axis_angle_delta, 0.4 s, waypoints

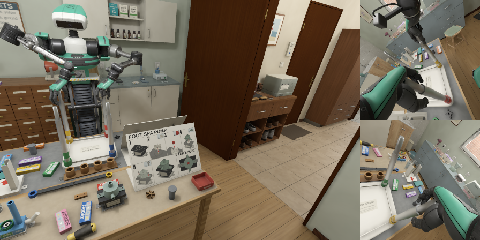R 486 -135 320, 0 0 -100, 60 -80 0, 40, tips 15 20 125, 24 75 125, 6 75 125, -10 40 66, -22 39 60. L 499 109 321, 0 0 -100, -32 95 0, 40, tips 15 -19 124, 24 -74 125, 6 -74 125, -10 -40 66, -21 -39 60. Base. Camera 1743 -40 772, -77 47 -44, 48 87 8

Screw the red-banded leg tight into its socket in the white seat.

right position: 0.0 0.0 0.0; rotation: 0.00 -0.01 1.00 36.9; gripper: 4.0; thumb: 0.0 0.0 0.0; index: 0.0 0.1 0.0; middle: 0.0 0.1 0.0; ring: 0.0 0.0 0.0; little: 0.0 0.0 0.0
left position: -0.1 -0.1 0.0; rotation: 0.00 0.00 1.00 41.9; thumb: 0.0 0.1 0.0; index: 0.0 0.0 0.0; middle: 0.0 0.0 0.0; ring: 0.0 -0.1 0.0; little: 0.0 0.0 0.0
base: 0.0 0.0 0.0
